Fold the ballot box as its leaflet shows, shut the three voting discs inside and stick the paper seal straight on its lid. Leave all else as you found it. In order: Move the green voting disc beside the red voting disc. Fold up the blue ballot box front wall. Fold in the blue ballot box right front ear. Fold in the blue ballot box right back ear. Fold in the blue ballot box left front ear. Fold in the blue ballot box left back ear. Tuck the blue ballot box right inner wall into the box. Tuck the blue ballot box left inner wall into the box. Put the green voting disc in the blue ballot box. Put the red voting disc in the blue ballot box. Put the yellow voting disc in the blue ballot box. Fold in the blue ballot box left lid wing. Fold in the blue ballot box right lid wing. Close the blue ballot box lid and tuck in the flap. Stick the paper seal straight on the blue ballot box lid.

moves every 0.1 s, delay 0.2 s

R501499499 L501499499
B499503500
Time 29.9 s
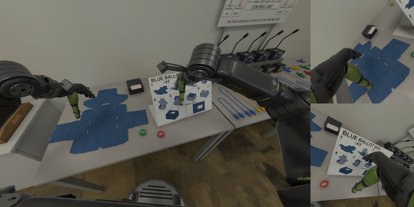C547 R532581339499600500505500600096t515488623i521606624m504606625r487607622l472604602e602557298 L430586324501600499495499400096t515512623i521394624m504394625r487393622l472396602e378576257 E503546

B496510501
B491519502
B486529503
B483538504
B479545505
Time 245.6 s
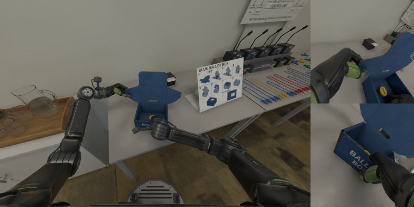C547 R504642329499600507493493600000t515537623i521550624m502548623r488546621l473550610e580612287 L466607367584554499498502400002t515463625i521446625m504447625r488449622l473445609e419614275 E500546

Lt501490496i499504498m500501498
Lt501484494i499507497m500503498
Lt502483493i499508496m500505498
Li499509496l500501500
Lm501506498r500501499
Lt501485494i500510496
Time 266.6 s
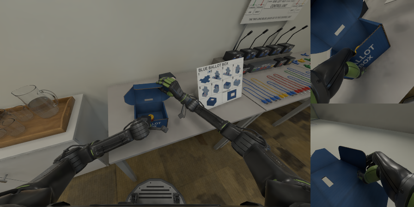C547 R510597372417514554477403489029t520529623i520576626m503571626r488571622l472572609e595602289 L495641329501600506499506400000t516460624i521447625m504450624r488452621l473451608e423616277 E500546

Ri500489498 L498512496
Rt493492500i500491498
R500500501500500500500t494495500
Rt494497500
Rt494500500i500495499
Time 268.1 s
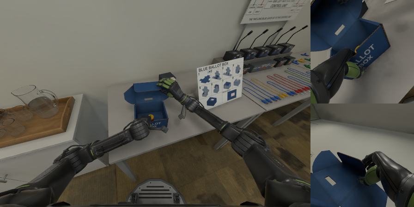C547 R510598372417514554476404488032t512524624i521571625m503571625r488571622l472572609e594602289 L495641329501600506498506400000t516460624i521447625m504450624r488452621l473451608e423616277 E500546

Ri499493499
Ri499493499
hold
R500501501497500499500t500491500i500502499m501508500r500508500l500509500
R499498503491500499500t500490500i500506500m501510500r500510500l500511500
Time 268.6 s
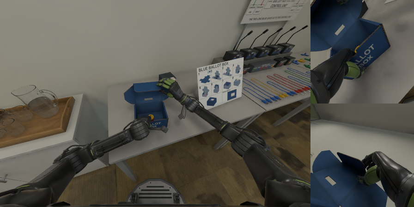C547 R510598372417514554476404488032t515524624i521571625m503571625r488571622l472572609e594602289 L495641329501600506498506400000t516460624i521447625m504450624r488452621l473451608e423616277 E500546

R498494504486500499500t500493500m500506500r500507500l500507500
R498493505483500498500t500489500i499512500m500511500r500511500l500510500
R497493506482499498500t500488500i499511499
R497494507482498498500t500488500i500510499m500507500
R497495507483497499500t499489499i500507499m500504500r500504500l501502499
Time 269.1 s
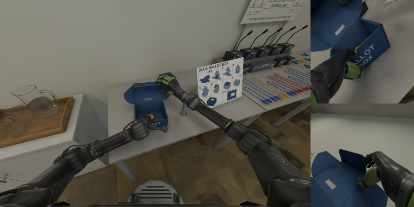C547 R510596374418529549474404512060t516510625i520586625m504585626r488586622l472589609e599597290 L494641329501600506498506400000t516460624i521447624m504450624r488452621l473451608e423616277 E500546

R498495507483496500500t499489499i500508500m500505500r500505500l500505498
R499495506483495500500t499487499i500507501m500508500r500508500l500508497
R501495504485495501500t498488499i501503501l499507497
R504495499488496502500l499506498
R507495492495497501500t497497499
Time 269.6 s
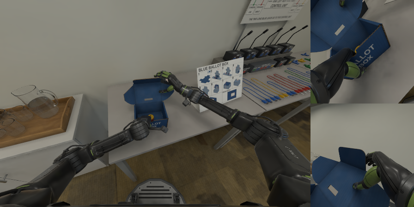C547 R509594376415542533471412537085t517495624i520597625m504593626r488594622l473593608e601588294 L495641329501600506498506400000t516460624i521447624m504450624r488452621l473451608e423616277 E500546

R510492487501499501500t499510501i500492500m500492500r500492500l500486503
R511489485504500501500t500515501i500488500m500488500r500488500l500489503
R511486488502500500500t501515501i500489500m500488500r500488500l501490502
R510482497494502500500t500513500i500489500m500488500r500488500l500495500
R509477505486503500500t500512500i500489500m500493500r500490500
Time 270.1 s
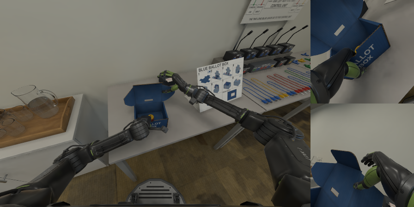C547 R515590371413541529472413541067t515503624i521585626m504585626r488585622l472585609e609583291 L494641329501600506498506400000t516460624i521447624m504450624r488452620l473451608e423616277 E500546

R508475511482504500500t500511500i500495500m500495500r500495500l500496500
R507473515482504500500t500505500m500499500r500497500l500496500
R507473516482504500500t500509499i500494499m500495499
R508475515482504500500t500503500i500497500m500497500
R509481513483504500500t501511498i500493499m500496499
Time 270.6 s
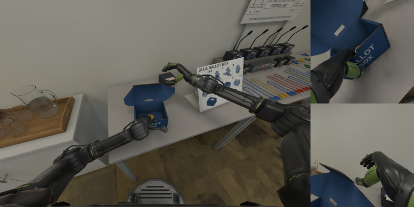C547 R519578376415548522476427564046t515516624i521577626m504577626r488576622l472578609e612570292 L494641329501600506498506400000t516460624i521447624m504450624r488452620l473451608e423616277 E500546

R510490509483504500500t500499500i500501500m500501500
R513503503482504500500m500501500
R516516498482504500500
R518527494483504500500
R518533491483504500500
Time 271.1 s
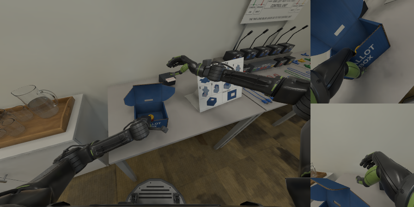C547 R527576380416553511483455587039t515520624i521574625m504575625r488575622l472577609e613547293 L495641329501600506498506400000t516460624i521447624m504450624r488452620l473451608e423616277 E500546

R518536490482504500500
R518535490482504499500
R518535491482504499500
R518535491483504500500
R519536491483504500500
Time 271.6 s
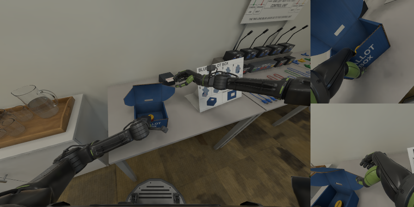C547 R536592375417555501489482598040t515519624i521574625m504575625r488575622l472577609e614544291 L494641329501600506498506400000t516460624i521447624m504450624r488452620l473451608e423616277 E500546

R517532492484503500500
R509517495491502500500
hold
R498499500500500499500
R498499500
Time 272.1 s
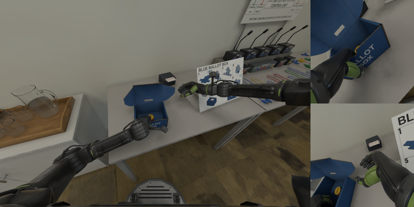C547 R544607371416554493495506600040t515519624i521574625m504575625r488575622l472577609e613542292 L494641329501600506498506400000t516460624i521447624m504450624r488452620l473451608e423616277 E500546

R495499502501498500500
R485499509504495500500
R476499513507493500500t500504500i500496500m500495500r500495500l500496500
R473499507505495500500
R474500500t500504500i500496500m500495500r500495500l500495500
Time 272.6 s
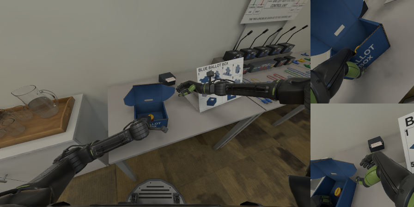C547 R539607374417555490489501599039t515520624i521573625m504574625r488574622l472576609e609545296 L494641329501600506498506400000t516460624i521447624m504450624r488452620l473451608e423616277 E500546

R475499495t500503500i500496500m500495500r500495500l500495500
R478499495t500503500i500496500m500496500r500495500l500495500
R487499497i500496500m500497500r500497500
Rt500503500
Rt500499500i500501500
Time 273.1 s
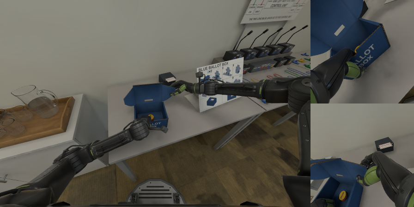C547 R528607373417555490487500599026t515525624i521566625m504566625r488566622l472569609e606546298 L494641329501600506498506400000t516460624i521447624m504450624r488452620l473451608e423616277 E500546

Rt500504500i500499500m500499500r500495500l500495500
Ri500496500m500495500
Ri500496500r500494500l500494500
Rt500504500i500496500m500495500r500494500l500494500
Ri500496500m500495500r500495500l500494500
Rt500503500i500496500m500495500r500494500l500494500
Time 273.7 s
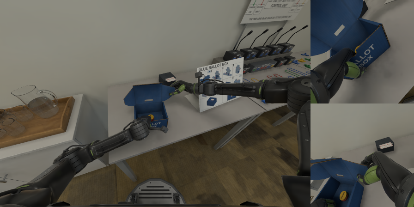C547 R528607373417555490488500599017t515529624i521562625m504561625r488560622l472562609e606546298 L494641329501600506498506400000t516460624i521447624m504450624r488452620l473451608e423616277 E500546

Rt500503500i500496500m500495500r500494500l501494500
Rt500504500i500496500m500495500
Ri500496500m500495500
Rt499504500i500495500m500496500
Rt499504500i500495500
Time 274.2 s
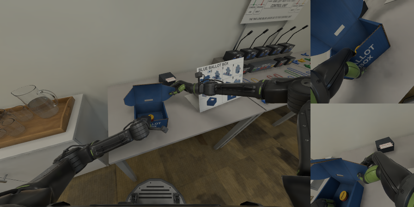C547 R528607373417555490488500599006t516535624i521556625m504554625r488552622l473554610e606546298 L494641329501600506498506400000t516460624i521447624m504450624r488452620l473451608e423616277 E500546

Rt500501500i500499500r500496500l500497500
Rt501507498i499498499m500498499
Rt501513495i499495497m500496498
Rt501516494i499493497r500497498
Ri500493497m500496498
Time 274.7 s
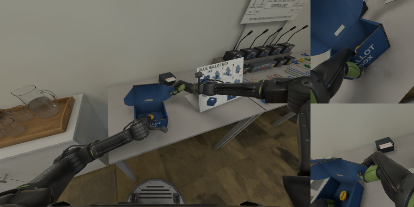C547 R528607373417555490488500599000t515537624i521553625m504551625r488549622l473551610e606546298 L494641329501600506498506400000t516460624i521447624m504450624r488452620l473451608e423616277 E500546

Rt501515495i500492497m501494498r501497498l500499500
hold
hold
Rm500495497r500498499
R499499501
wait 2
